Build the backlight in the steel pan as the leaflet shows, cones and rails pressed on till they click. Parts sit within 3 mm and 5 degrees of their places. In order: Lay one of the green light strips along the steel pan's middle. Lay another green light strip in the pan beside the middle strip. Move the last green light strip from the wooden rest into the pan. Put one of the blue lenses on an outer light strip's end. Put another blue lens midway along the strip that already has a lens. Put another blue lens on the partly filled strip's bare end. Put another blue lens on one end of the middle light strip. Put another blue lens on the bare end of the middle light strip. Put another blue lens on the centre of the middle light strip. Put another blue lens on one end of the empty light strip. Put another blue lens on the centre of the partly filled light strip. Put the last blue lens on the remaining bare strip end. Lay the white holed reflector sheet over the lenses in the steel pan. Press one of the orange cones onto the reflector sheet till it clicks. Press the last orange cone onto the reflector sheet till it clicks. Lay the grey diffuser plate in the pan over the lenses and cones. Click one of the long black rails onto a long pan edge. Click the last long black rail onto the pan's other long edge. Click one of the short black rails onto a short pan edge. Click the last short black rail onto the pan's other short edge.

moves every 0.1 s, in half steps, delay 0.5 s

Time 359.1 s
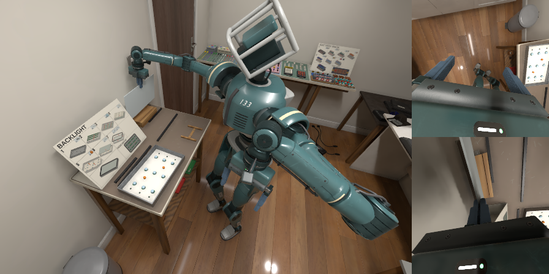C544 R409652523489599504593512464002e486610541 L526624320483597482426500568110e594601296

R513500493
hold
hold
B499501500
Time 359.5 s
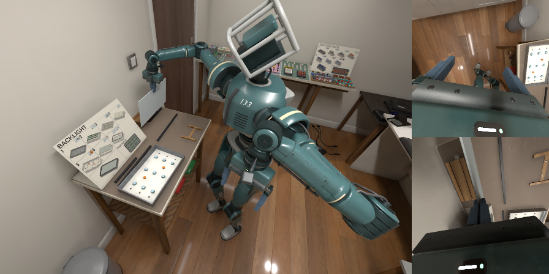C544 R427654515490599504593511464002e500595547 L526625320483597482426500568110e594601296

B496504498
B490511496
B483518493
B477525491
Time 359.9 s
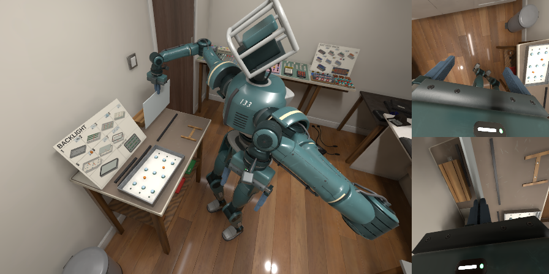C544 R430654513490599503593510464002e501594547 L526624320483597482426500568110e594601296

B473529489
B470532487
B469533487
B471531488
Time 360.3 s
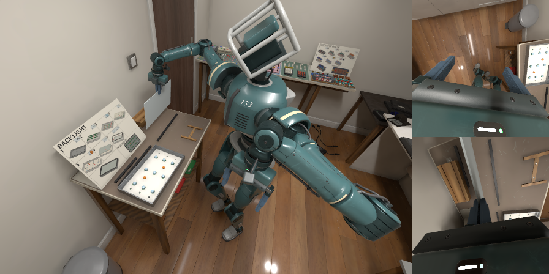C544 R436655513491600503592510463002e508594545 L529624318483597482427500568110e598601293

B473529489
B478524490
B483518493
B490511496
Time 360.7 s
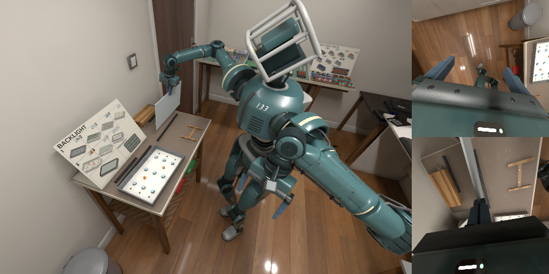C544 R454655510491599504591510460002e529594540 L541624313483597482429500571110e610601285

hold
hold
hold
hold
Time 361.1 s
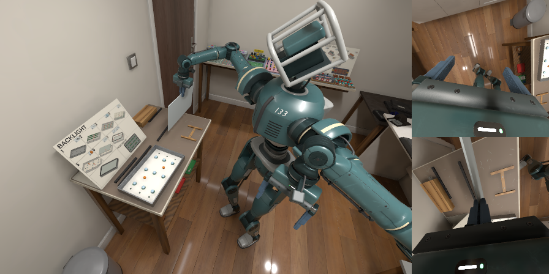C544 R472654507490599504590510457002e546594535 L553624307482597483432500573110e620601278

hold
hold
hold
R496502491502488501500
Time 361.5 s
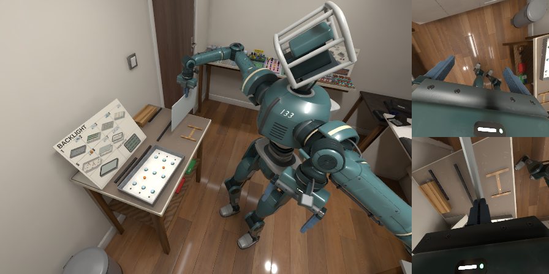C544 R474655507491599504589510456002e548594535 L554624307482597483432500573110e620601277

R491504479505474503500
R485506469507460504500
R480508460509450505500
R479506455512442504500
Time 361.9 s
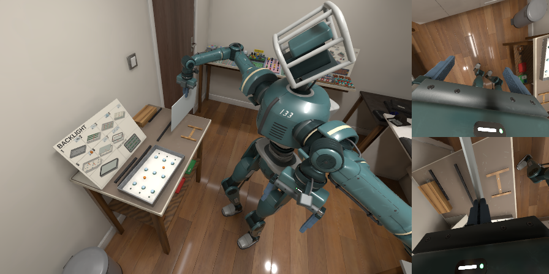C544 R474654507491599504589510456002e548594535 L554624307482597483432500573110e620601277

R475500453513438505500
R471492453513438505500
R470486450513438505500
R471482448515438506500
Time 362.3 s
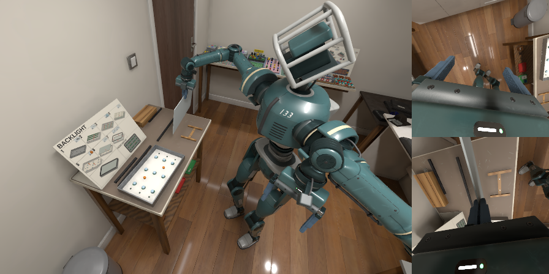C544 R472656502488599506597513478002e543598534 L554624307482597483432500573110e621601277

R474478447520440506500
R475476444521440507500
R476478439521440507500
R477480440523442508500
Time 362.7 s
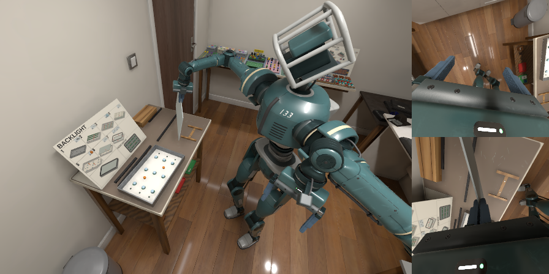C544 R466655492481598509595516526002e535607531 L554624307482597483432500573110e621601277

R478480439528442508500
R479484437530444507500
R481488433530446507500
R482496432532446508500
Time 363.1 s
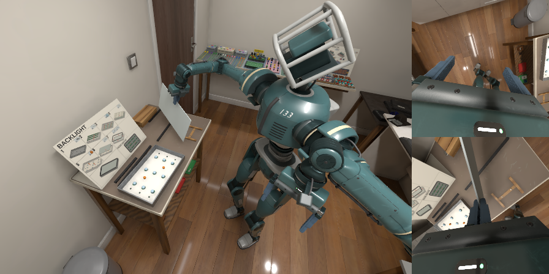C544 R459651479471595513568511572002e524617525 L554624307482597483432500573110e620601277

R485500431534448509500
R488508428536450510500e462508448
R489516426538452509500
R491526423540456510500
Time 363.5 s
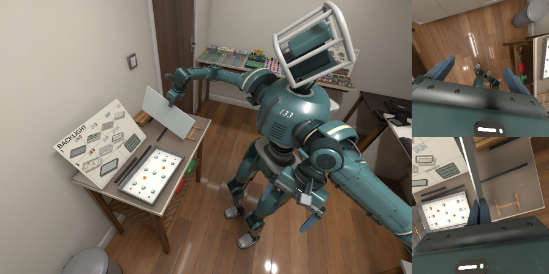C544 R455648467461590519536497593002e513623515 L554624307482597483432500573110e620601277

R495534420542460511500
R498544418544462512500
R500554414545464513500
R504564412547466514500
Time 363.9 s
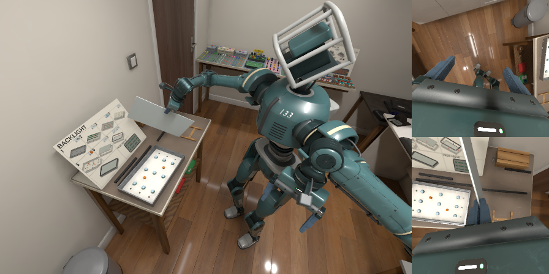C544 R451650450446580525495468594002e504625504 L554624307482597483432500573110e620601277

R508572409549470515500
R511582406548474516500e490532391
R516590406547478518500e502536381
R517590412543482516500
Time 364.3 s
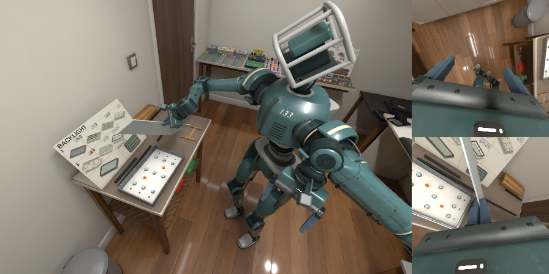C544 R449658434434568531476441577002e497631487 L554624307482597483432500573110e621601277

R516584423537488515500
R513566441527492512500
R511550458518494509500
R505524482509498505500
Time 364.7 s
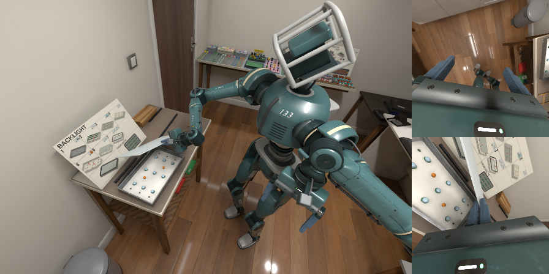C544 R450675414420547537470415544002e495638464 L554624307482597483432500573110e620601277

R501508494
R500500500500500500500
hold
hold
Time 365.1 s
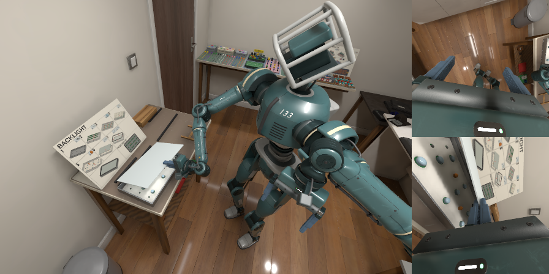C544 R453691399413529540476404517002e501646444 L554624307482597483432500573110e620601277

hold
R499500502501500503500
R498504504
R497514505501498503500
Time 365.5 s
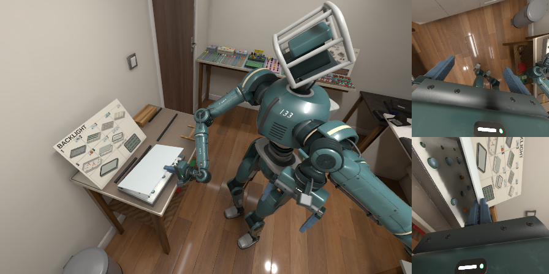C544 R453693397413528540477404515002e502647443 L554624307482597483432500573110e620601277

R497522505
R500522504
R501516503501500503500
R501508503
R500502504
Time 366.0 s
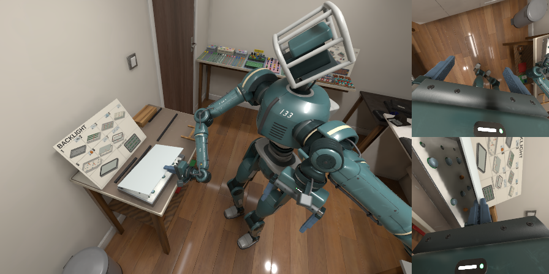C544 R453694398412527540477404515002e502648443 L554624307482597483432500573110e620601277

R499498506
R500500504502500501500
R499502502504502500500
R499504502505502498500
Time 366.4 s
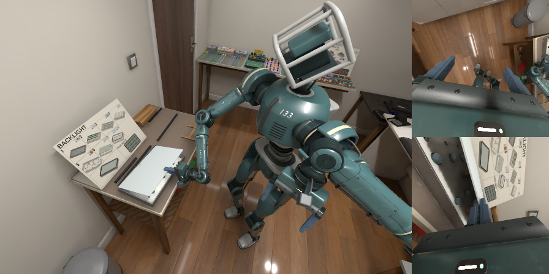C544 R453699399412526539478403514002e504650443 L554624307482597483432500573110e620601277

R500504500505502498500
R497504501504502500500
R496504500
R496502500
